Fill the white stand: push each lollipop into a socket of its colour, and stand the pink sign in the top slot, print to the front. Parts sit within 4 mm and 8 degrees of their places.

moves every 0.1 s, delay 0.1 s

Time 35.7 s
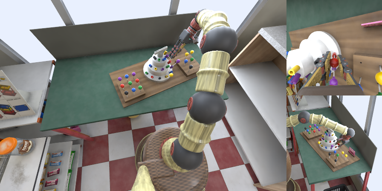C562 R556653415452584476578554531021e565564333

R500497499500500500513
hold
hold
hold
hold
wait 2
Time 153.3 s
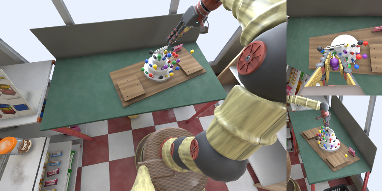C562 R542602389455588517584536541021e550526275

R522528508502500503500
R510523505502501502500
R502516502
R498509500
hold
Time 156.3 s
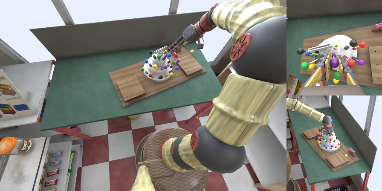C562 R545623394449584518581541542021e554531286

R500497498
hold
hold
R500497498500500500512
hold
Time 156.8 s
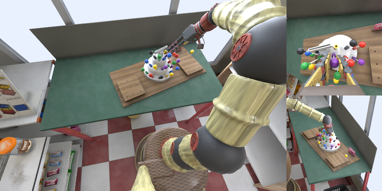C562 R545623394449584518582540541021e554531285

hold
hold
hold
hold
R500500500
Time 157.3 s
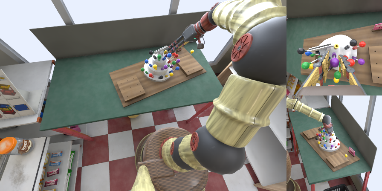C562 R546622394449584518582540541034e554531285

hold
R505491498
R514476495
R522468497500500499500
R529472504499499496500
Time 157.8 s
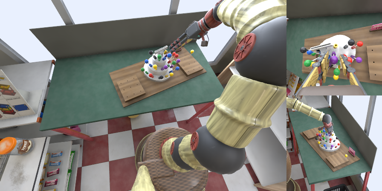C562 R550616393449584518582540541035e555530284

R534484514497499493500
R539495524496500490500
R540505529496500489500
R539512531496499488500
R537518531497499488500
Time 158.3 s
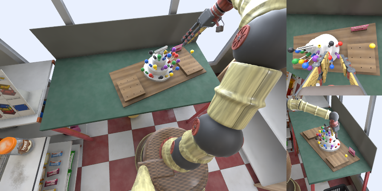C562 R569612404463592512586530541035e560534295

R534523531497499488500
R531527530497500488500
R529531529497500488500
R526536526497499487500
R523540523497499487500
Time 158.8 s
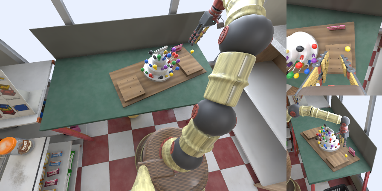C562 R588627420483598504590514541035e566546315

R517542518498499489500
R511542512498499490500
R505539505499500493500
R501535501
R499527499
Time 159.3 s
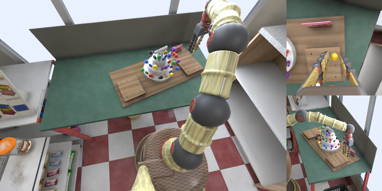C562 R595650427499600499591501541035e567558327

R499519499501500499500
R498511499
R498504499
hold
hold
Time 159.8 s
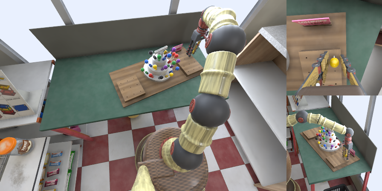C562 R595658427500600500591500541035e567560329

R499498499500500500479
hold
hold
hold
hold
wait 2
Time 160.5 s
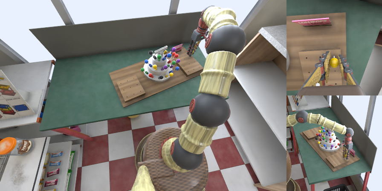C562 R595658427500600500591500541023e567561329

hold
R500496499
R500484499
R499471500500501500500
R497462499498506500500
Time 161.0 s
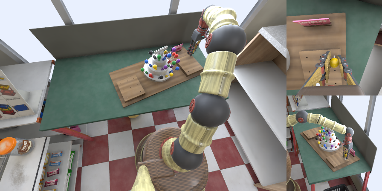C562 R595656427499600500591501541022e567560329

R494461498495512501500
R490465497493516502500
R487470496493517503500
R485472494493517503500
R483472493493518502500
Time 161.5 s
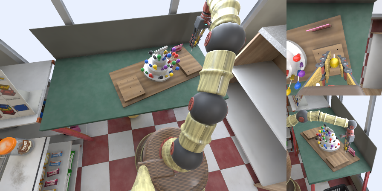C562 R591637427496600492598505520021e566560330

R481474492492518502500
R479475491492517503500
R478478490493517503500
R476479490493518503500
R475480489493518503500
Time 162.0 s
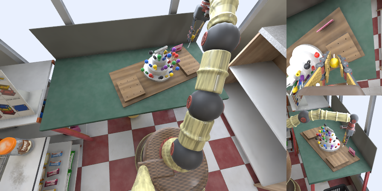C562 R581624423488597481599510486021e565561333

R475482489493517503500
R474483488493517502500
R473485488493518502500
R471487487493518503500
R471490487493517503500
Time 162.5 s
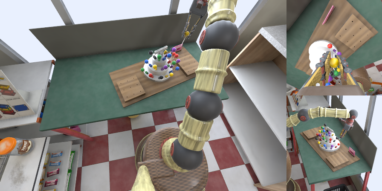C562 R567615418476594475588509453021e562559332

R471493487493517503500
R472497486493517503500
R473502486494516503500
R476507488495514502500
R483508491496509501500
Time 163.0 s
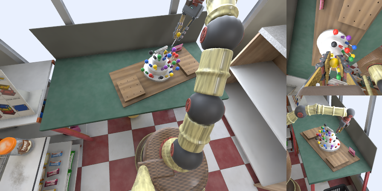C562 R552613411463589473568505427021e559552326

R491508494498504501500
R497504497
R499500498500501500500
R500498498
hold
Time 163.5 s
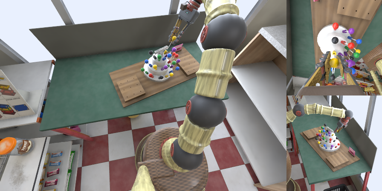C562 R547616409460587473560503420021e557550324

hold
R499502498500500501500
R497506496
R495509495500500501500
R494509495
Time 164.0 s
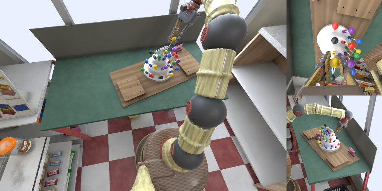C562 R547618408459587473560503420021e557550323

R494508495
R495508496
R495507496
R495506497
R495506497
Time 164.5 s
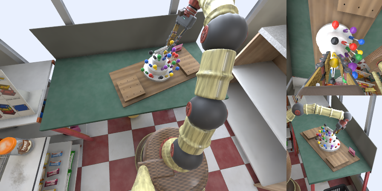C562 R544622407458587473560504420021e556549322

R495507497
R495507496
hold
hold
R494508496
